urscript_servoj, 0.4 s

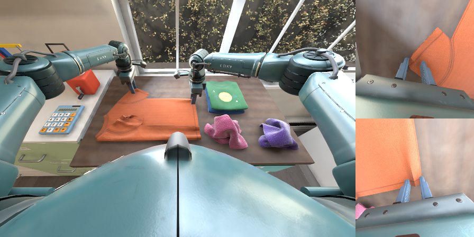R joints 86 18 -102 71 -89 76 -37, 539 -78 795, 0 1 -100, 100 2 0, 25. L joints 85 24 -101 46 -85 78 -67, 620 248 795, 0 1 -100, -100 -3 0, 30. Torso joints 320. Base. Head 0 54. Camera 101 0 1238, 58 0 -81, 0 -100 0
servoj([1.5047, 0.3081, -1.7735, 1.2423, -1.5533, 1.3312, -0.6524]) # right
rq_move(197) # right
servoj([1.4819, 0.4143, -1.7613, 0.7965, -1.4787, 1.3527, -1.1624]) # left
rq_move(184) # left
set_torso([0.320])
set_base([0.000, 0.000, 0.0000])
set_head([0.0012, 0.9503])

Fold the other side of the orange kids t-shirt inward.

servoj([1.5053, 0.3179, -1.7763, 1.2685, -1.5574, 1.3283, -0.6363]) # right
rq_move(216) # right
servoj([1.4835, 0.4408, -1.7657, 0.8490, -1.4832, 1.3487, -1.1369]) # left
rq_move(207) # left
